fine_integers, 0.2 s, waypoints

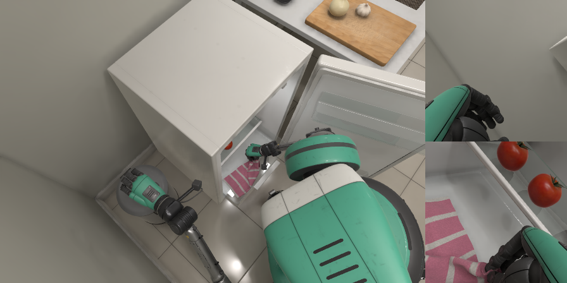R 248 -473 160, -6 3 -100, 91 -41 -7, 0, tips 14 41 123, 22 50 126, 4 50 125, -13 47 122, -28 49 109. L 691 -209 804, 55 -46 -70, -54 44 -72, 20, tips 15 -29 125, 21 -64 125, 4 -64 125, -12 -65 122, -28 -68 109. Camera 425 42 1637, 2 -40 -92, -100 5 -5
24752,-47284,15991,-25891,-16718,441,0,1380,4118,12313,2204,5011,12561,394,4989,12517,-1254,4718,12203,-2781,4936,10916,69127,-20914,80389,-11211,23735,-10078,1969,1521,-2947,12451,2107,-6401,12532,408,-6433,12529,-1248,-6493,12162,-2807,-6751,10884

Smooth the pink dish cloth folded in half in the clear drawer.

25545,-47626,16048,-24954,-18538,206,0,2147,8027,9838,1755,2331,11067,510,3752,11804,-1254,4712,12203,-2775,4933,10917,69129,-20900,80389,-11212,23736,-10079,2029,1501,-2881,12438,2110,-6418,12537,411,-6396,12575,-1251,-6504,12163,-2799,-6773,10882
